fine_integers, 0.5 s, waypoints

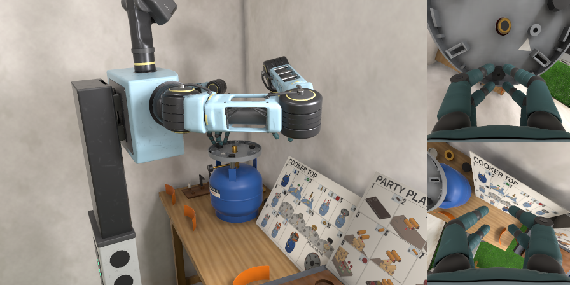R 461 -117 1120, 25 12 -96, 42 -91 0, 32, tips 19 -24 131, 19 24 131, -19 24 131, -19 -24 131. L 397 258 1007, 0 0 -100, -86 -51 0, 13, tips 18 14 131, 19 -15 131, -19 -15 131, -19 14 131. Base. Camera -208 -1041 1466, 39 87 -31, 90 -42 -5
46093,-11716,111955,-29806,-6476,-4179,3155,1859,-2404,13132,1857,2371,13141,-1857,2438,13142,-1857,-2424,13090,39670,25820,100671,27237,-15607,48,1266,1814,1409,13097,1857,-1477,13109,-1857,-1466,13101,-1857,1444,13119,0,0,0

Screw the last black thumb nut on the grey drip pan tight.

46093,-11731,111948,-29812,-6479,-4177,3125,1905,-2343,13150,1857,2345,13136,-1857,2429,13148,-1857,-2443,13065,39639,25797,99714,31120,4104,24,1270,1810,1429,13103,1857,-1427,13150,-1857,-1437,13117,-1857,1477,13155,3,6,3
